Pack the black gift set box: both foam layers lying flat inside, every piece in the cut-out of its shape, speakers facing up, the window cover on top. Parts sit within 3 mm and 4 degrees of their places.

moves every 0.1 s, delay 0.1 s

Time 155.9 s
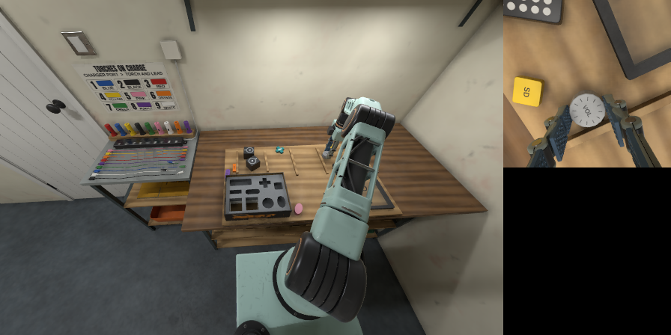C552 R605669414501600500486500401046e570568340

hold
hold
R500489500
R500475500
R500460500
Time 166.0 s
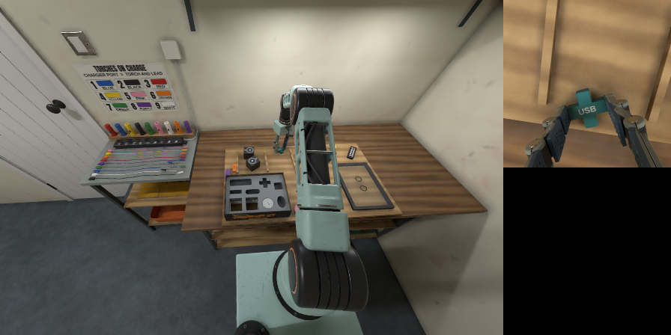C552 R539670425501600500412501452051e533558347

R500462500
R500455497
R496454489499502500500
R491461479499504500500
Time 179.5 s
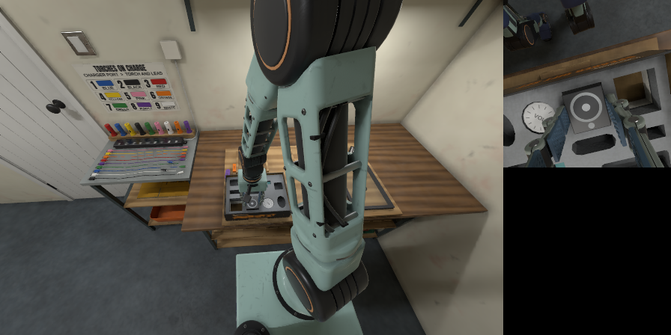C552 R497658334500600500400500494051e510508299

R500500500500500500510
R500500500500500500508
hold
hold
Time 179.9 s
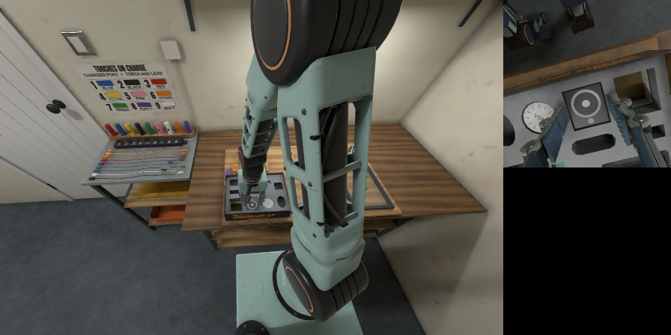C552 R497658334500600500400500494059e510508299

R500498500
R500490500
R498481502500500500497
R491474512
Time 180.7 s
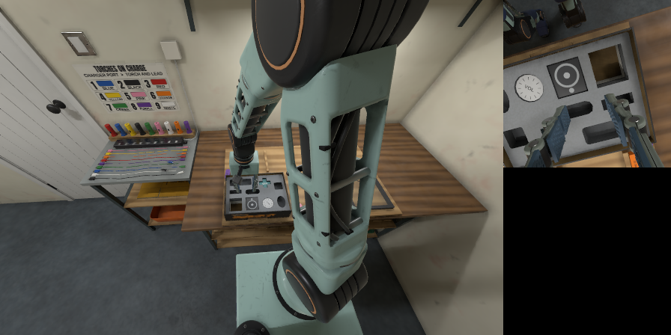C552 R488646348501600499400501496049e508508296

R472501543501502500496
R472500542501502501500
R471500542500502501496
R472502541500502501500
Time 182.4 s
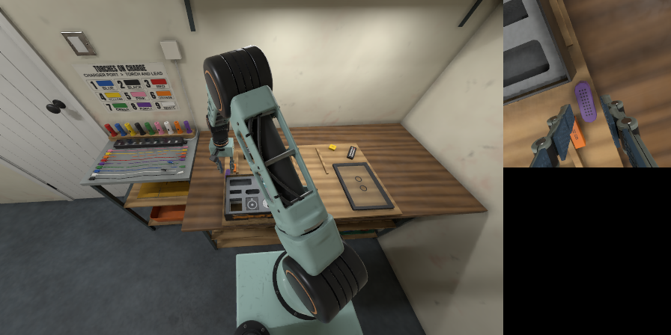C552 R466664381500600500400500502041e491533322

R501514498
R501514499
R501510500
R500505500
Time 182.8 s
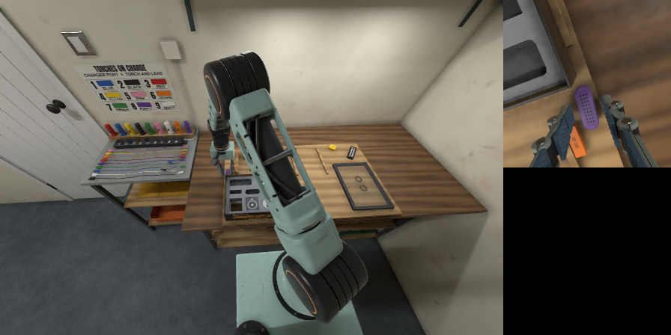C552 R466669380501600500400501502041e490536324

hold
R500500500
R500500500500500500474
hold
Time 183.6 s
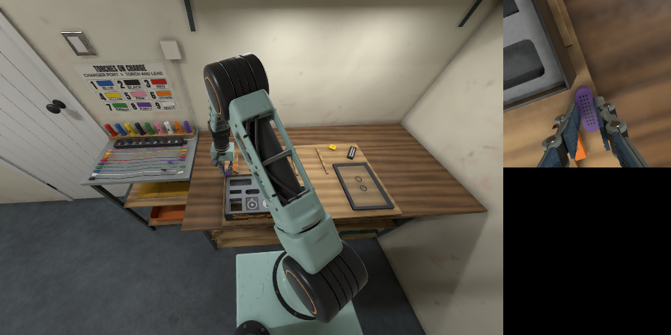C552 R466670380500600500400500502022e490536324

hold
hold
R500489500
R500476500
R501461500
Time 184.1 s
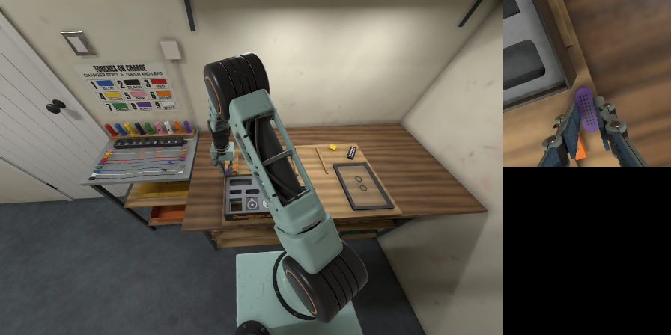C552 R466666380500600500400500502022e491533322

R501454499500502500500
R505456495499507499500
R509466491499512499500
R512479489500515500500
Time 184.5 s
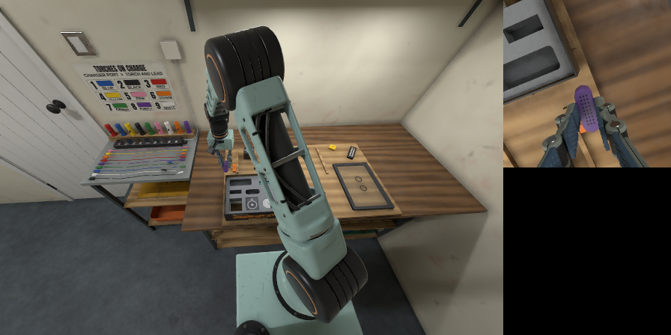C552 R468648379501600500400501510022e495522314

R513490487500517500500
R513496486499518500500
R513499487499518500500
R514500487500518500500
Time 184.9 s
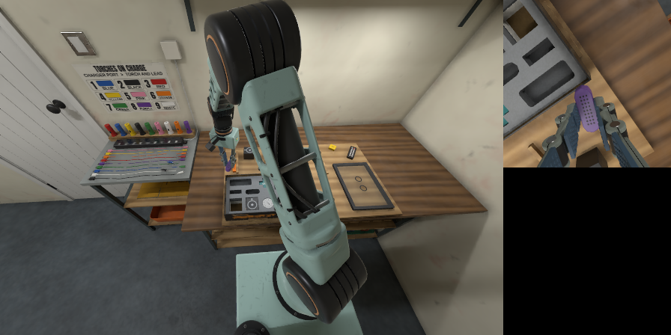C552 R473643373500600500406500535022e497518308

R513500486500518499500
R513500486500518499500
R513500487499517500500
R514500487499517500500
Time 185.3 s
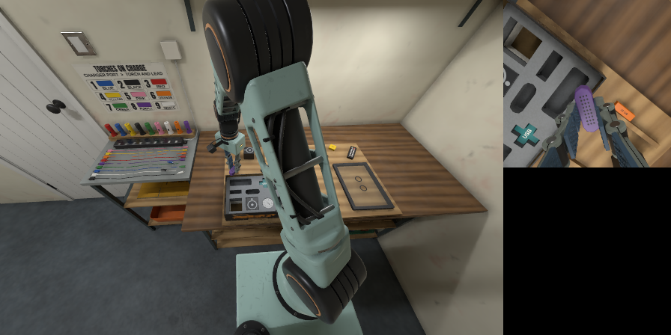C552 R479643367501600500420500560022e498514304

R514500487500518500500
R513500487500518500500
R513500486500518499500
R513500487500517499500
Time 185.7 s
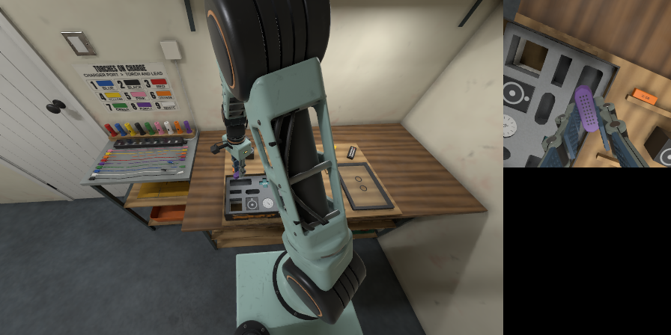C552 R485643361500600500439500579022e500512299

R513500487499517500500
R514500487499518500500
R514500487500518500500
R513502486500518500500
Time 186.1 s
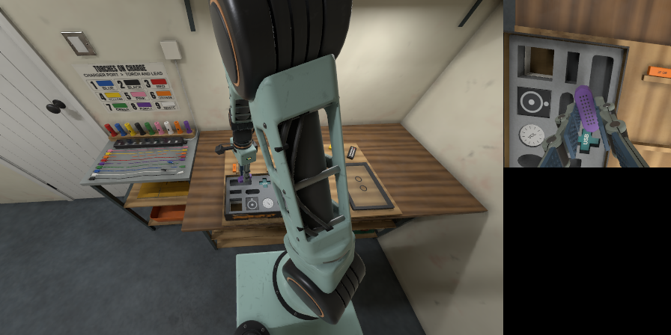C552 R491643355500600500463500593022e502509295

R513505486500517500500
R512512488500516499500
R510518490500514499500
R507519494500509500500
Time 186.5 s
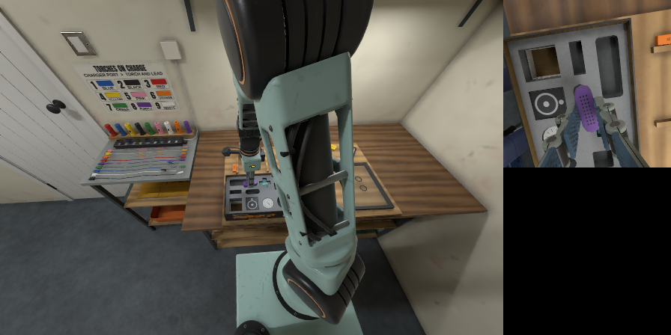C552 R496647350501600500488500599022e501509295

R503517497
R501512500500501500500
R500507500
R500503500
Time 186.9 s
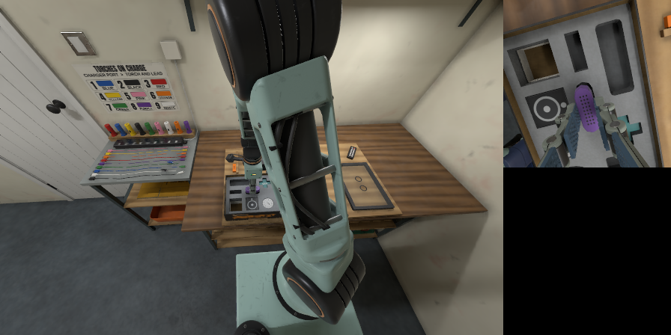C552 R498654349501600500494500600022e500511299

hold
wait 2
R500500500
R500501500
R500502500
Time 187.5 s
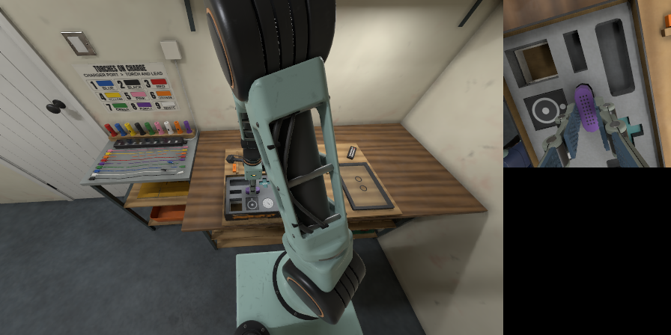C552 R498655349501600500493500600022e499512299

R500503500500501500500
R500503500
R500504500
R500505500
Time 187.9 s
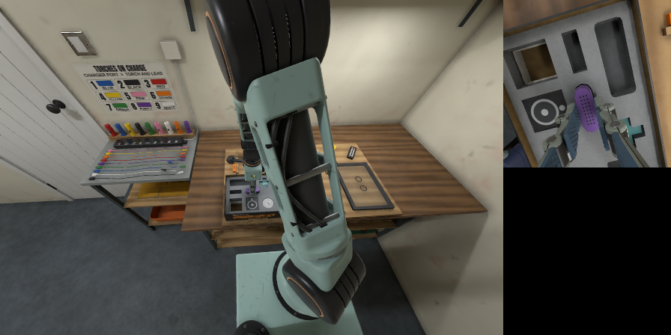C552 R498656349501600500494500600022e499512300

R499506500
R500504500
R500502500
hold
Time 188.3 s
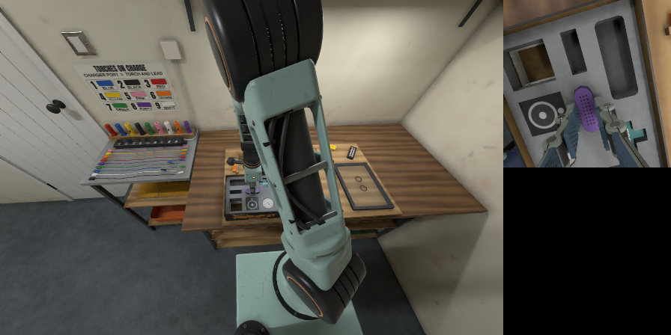C552 R498658349500600500494500600022e498513302

R500500500
hold
R500500500500500500510
R500500500500500500508
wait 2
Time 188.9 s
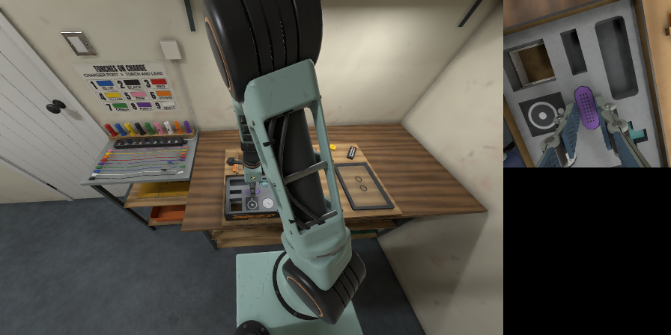C552 R498658349501600500494500600030e498513302

R500494501
R500484501
R499476509500500500505
R498472523
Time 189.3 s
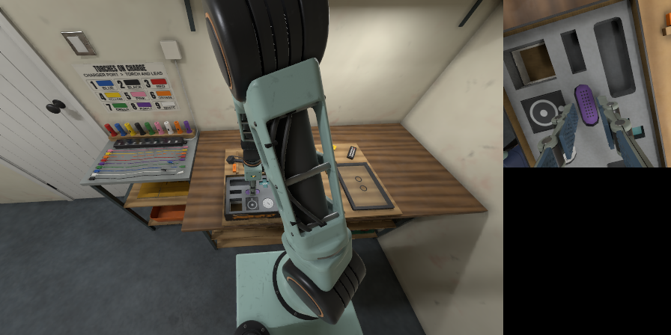C552 R498653349500600500494500600030e500511298

R497478537500501500511
R497490546
R496499550500502500507
R496501552500502500500
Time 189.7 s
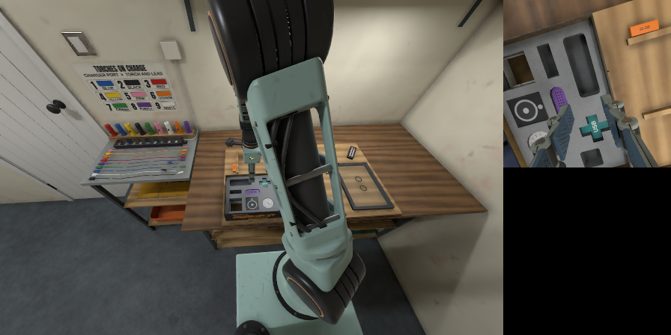C552 R497646366501600500496500600043e498515305

R497500551500502500507
R497500551
R496501552501501501507
R496501551501502501500
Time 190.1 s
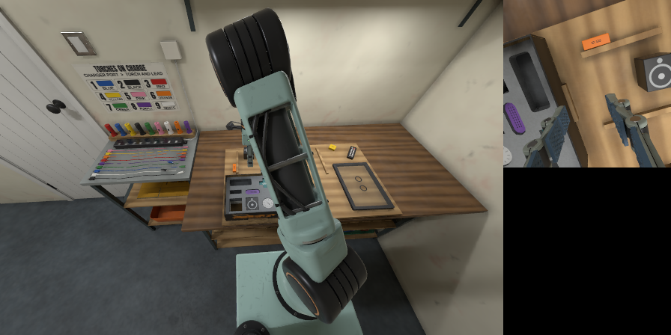C552 R495646389501600499498501600056e495527319

R497502550501502500507
R497506550
R497513540502501500500
R498520525
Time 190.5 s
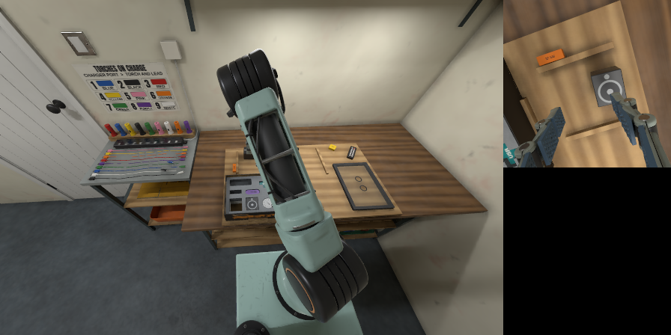C552 R494648410501600499500501600067e495542332

R499520511
R499515504501500501500
R500508501
hold
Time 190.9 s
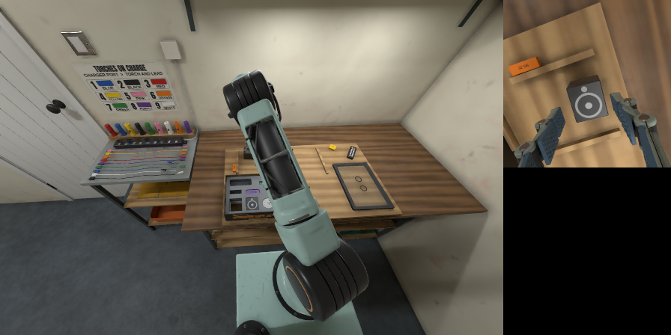C552 R494655415501600499501501600067e496548336

R500500500
hold
hold
R500508500
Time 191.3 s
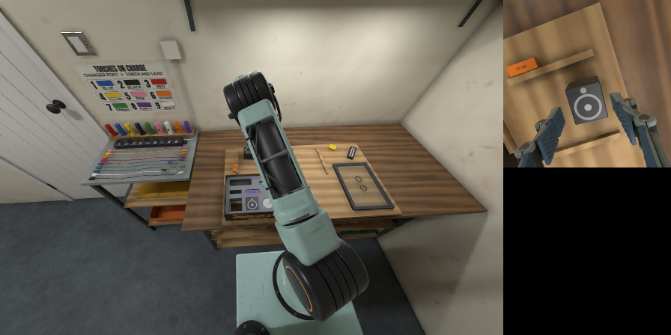C552 R494656415500600500501500600067e496548336

R500516500
R500516500
R500511500
R500505500
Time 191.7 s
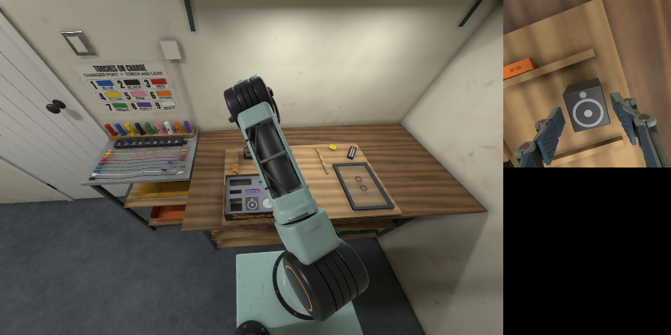C552 R494662415500600500501500600067e495551337

hold
hold
R500500500500500500476
hold
hold
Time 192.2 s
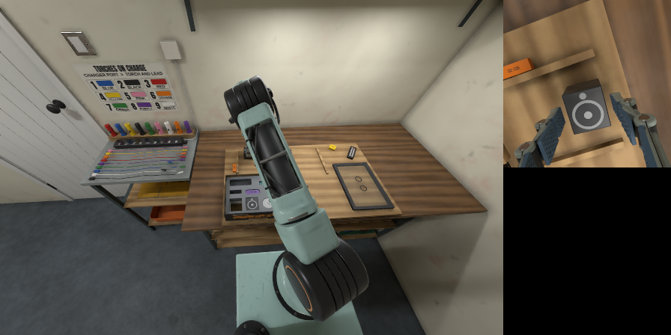C552 R494662415500600500501500600060e495551337

hold
hold
hold
hold
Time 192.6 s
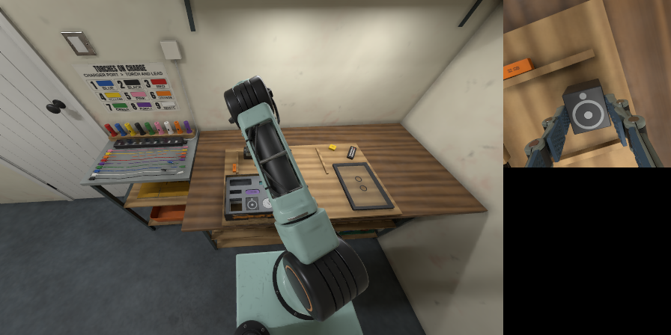C552 R494662415500600500501500600051e495551337

hold
R500488500
R500474500
R500459499
R500452497500499500500e499478486
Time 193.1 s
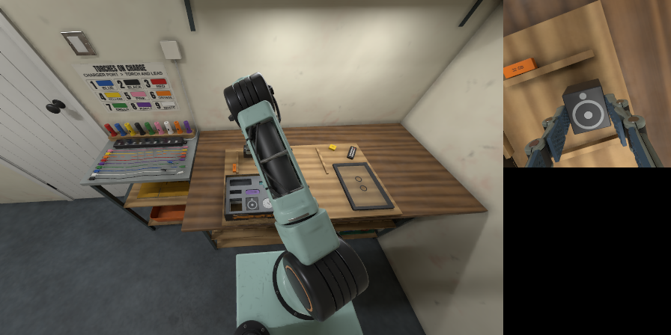C552 R494654415500600500501500600051e496545335

R498454489500494500500e498474482
R496464479500488499500e500470478
R496479472500484499500
R495492469499483500500
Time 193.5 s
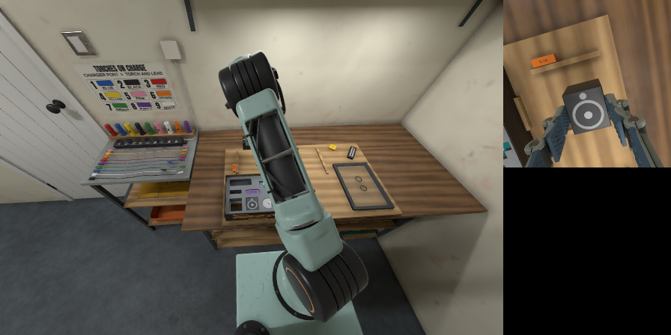C552 R492636409501600501488499599051e496532325

R494499468499482500500
R494500468499481500500
R495499468499482500500
R495499468499482500500
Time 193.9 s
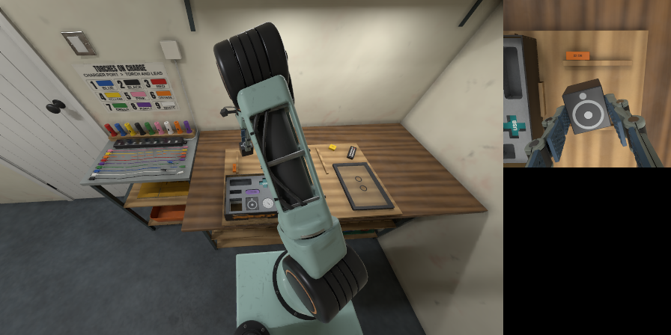C552 R490636395500600500461500592051e497523316

R495500468499482500500
R495500468499482500500
R495499468500482499500
R495499468500482500500
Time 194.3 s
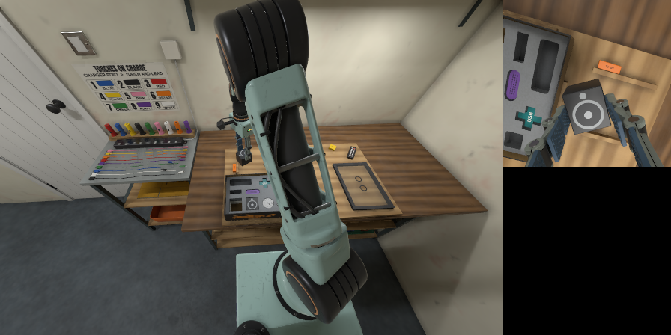C552 R488636381500600500437500578051e500516307

R495500468499481500500
R495500468499481500500
R495500468499482500500
R495499468499482500500
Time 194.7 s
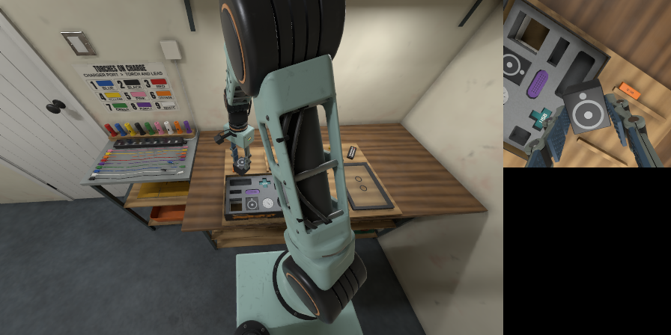C552 R485636366500600501418500557051e504510298

R495499468499482499500
R495500468500482500500
R495500468500482500500
R495499468499482500500
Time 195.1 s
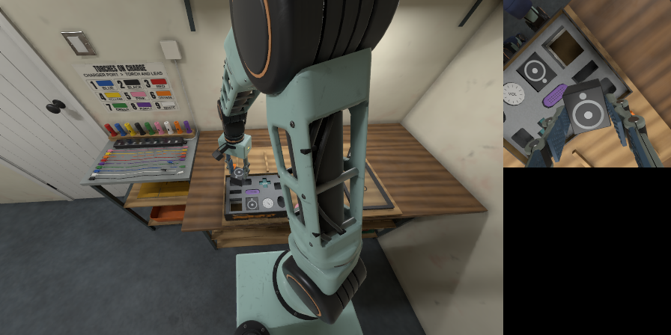C552 R483636352500600501405500532051e508506290

R495500468499482500500
R495503469499482500500
R496510471499483500500
R496518475499486500500
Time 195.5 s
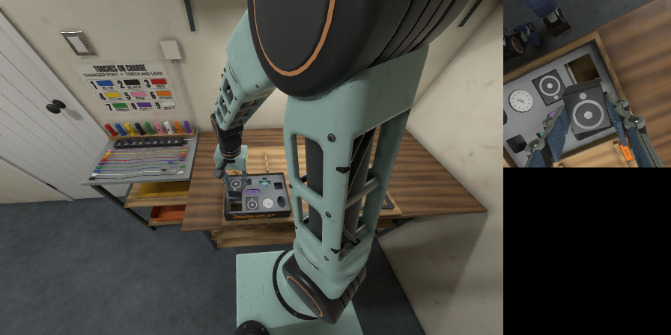C552 R481637338500600500400500504051e510503285

R497521484500492500500
R499519494500497500500
R500513499
R500507500
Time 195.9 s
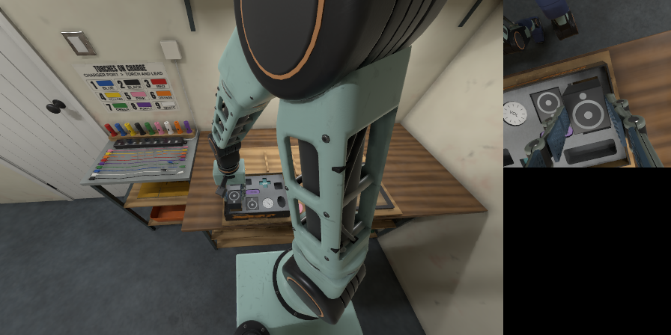C552 R480645333501600500400501493051e507505288

R500502500
hold
hold
R500500500
R500501500
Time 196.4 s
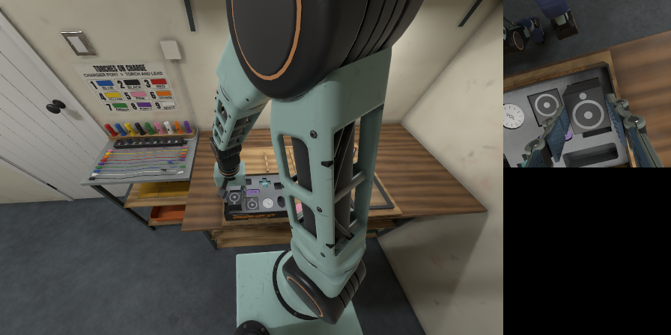C552 R480647333500600500400500494051e506505288

R500502501500499499500
R500502501
R500503500
R500504500
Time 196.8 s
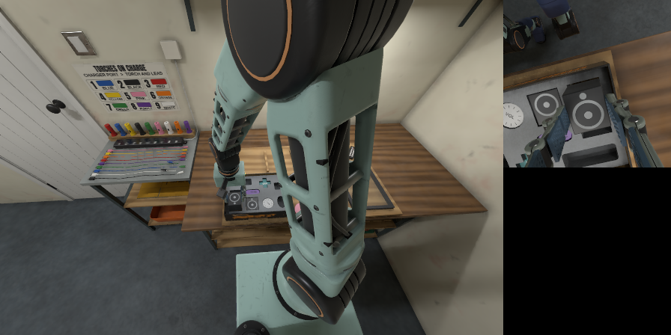C552 R480648333501600500400501493051e505506289

R500505500
R500505500
R500504500
R500504500
